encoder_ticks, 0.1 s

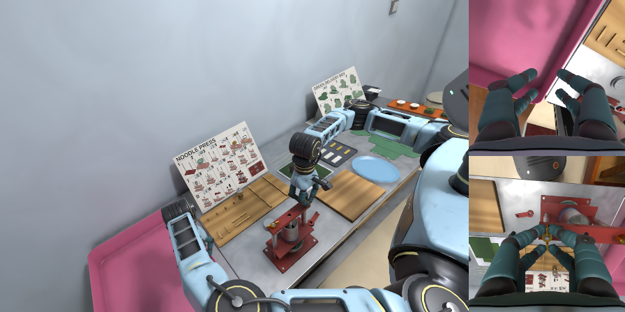R joints 90 21 -81 108 -87 98 -172, 382 -8 230, 0 1 -100, 19 98 1, 2, tips 19 -8 131, 19 10 131, -19 10 131, -19 -9 131. L joints 104 47 -114 73 -77 80 -57, 564 330 175, 0 0 -100, 18 -98 0, 28, tips 18 22 131, 19 -22 131, -19 -23 131, -19 23 131. Torso joints 692. Base. Camera 161 458 832, 59 -53 -61, -75 -64 -17
3068,2288,1130,3277,1055,3168,89,2,19,-8,131,19,10,131,-19,10,131,-19,-9,131,3236,2584,753,2877,1175,2961,1396,28,18,22,131,19,-22,131,-19,-23,131,-19,23,131,692,0,0,2048

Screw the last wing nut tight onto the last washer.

3068,2288,1130,3277,1055,3168,96,0,19,-5,130,19,3,129,-19,5,129,-19,-3,129,3236,2584,753,2876,1175,2961,1396,29,18,22,131,19,-22,131,-19,-22,131,-19,23,131,692,0,0,2048
